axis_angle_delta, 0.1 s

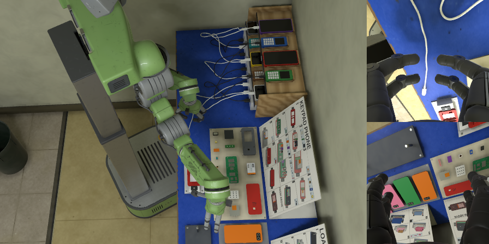R 98 -601 1007, 0 0 -100, 70 71 0, 126, tips 18 -74 147, 18 74 147, -18 74 147, -18 -74 147. L 235 -136 853, 1 1 -100, 70 -72 0, 24, tips 18 20 131, 18 -20 131, -18 -20 131, -18 20 131. Base. Camera -124 -968 2527, 17 44 -88, 88 -47 -6

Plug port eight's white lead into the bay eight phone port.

right position: 0.0 0.0 0.0; index: 0.0 0.0 0.0; middle: 0.0 0.0 0.0; ring: 0.0 0.0 0.0
left position: -2.6 -2.0 -2.4; rotation: -0.19 0.05 -0.98 4.9; thumb: 0.0 0.0 0.0; index: 0.0 0.0 0.0; middle: 0.0 0.0 0.0; ring: 0.0 0.0 0.0
base: 0.0 0.0 0.0
